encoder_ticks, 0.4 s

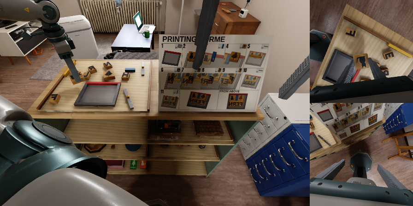R joints 127 11 -75 106 -49 98 -77, 359 43 333, 0 0 -100, 0 -100 0, 128. L joints 20 118 -35 109 -69 71 -19, 358 653 82, 0 1 -100, 35 94 1, 55. Torso joints 626. Base. Camera 119 48 471, 56 38 -73, 56 -83 0
3490,2169,1194,3251,1492,3165,1173,128,2274,3386,1650,3283,1264,2855,1836,55,626,0,0,2048

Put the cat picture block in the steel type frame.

3490,2169,1194,3252,1491,3164,1174,128,2151,3444,1728,3356,1308,2767,2431,51,627,0,0,2048
